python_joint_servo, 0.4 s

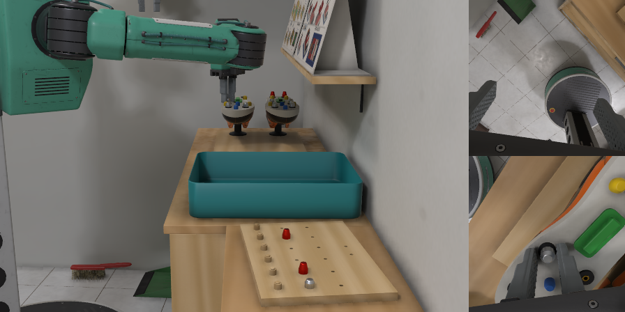R joints 84 19 -83 86 -97 94 -38, 622 -29 163, 0 0 -100, 97 26 0, 23. L joints 143 53 -125 94 120 -98 33, 552 373 437, 0 0 -100, 0 -100 0, 110. Torso joints 606. Base. Camera -349 -1546 431, 53 81 -24, 84 -55 0
right.servo_j([1.458, 0.333, -1.443, 1.509, -1.689, 1.648, -0.670])
right.gripper.move(0.023)
left.servo_j([2.496, 0.920, -2.179, 1.632, 2.093, -1.718, 0.584])
left.gripper.move(0.110)
torso.move(0.606)
base.move(0.000, 0.000, 0.000)

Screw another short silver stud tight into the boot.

right.servo_j([1.478, 0.334, -1.468, 1.506, -1.664, 1.632, -1.497])
right.gripper.move(0.022)
